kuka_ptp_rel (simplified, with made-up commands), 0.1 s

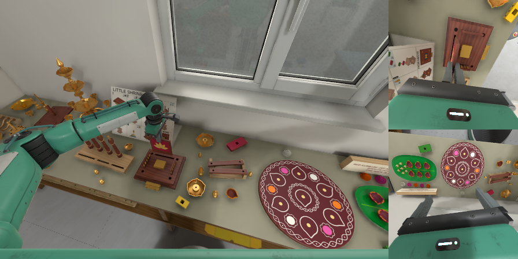R joints 23 117 -17 105 116 -91 6, 393 -589 517, 0 0 -100, 0 100 0, 110. L joints 66 33 -77 90 70 -90 129, 621 165 187, -1 2 -100, -97 26 1, 6. Torso joints 743. Base. Head 0 47. Camera 135 -3 773, 68 0 -73, 0 -100 0

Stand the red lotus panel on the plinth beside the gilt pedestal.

L: PTP_REL {A1 -0.49, A2 -0.35, A3 -0.15, A4 -0.50, A5 -0.48, A6 0.48, A7 -0.07}
L: GRIP(0.1)
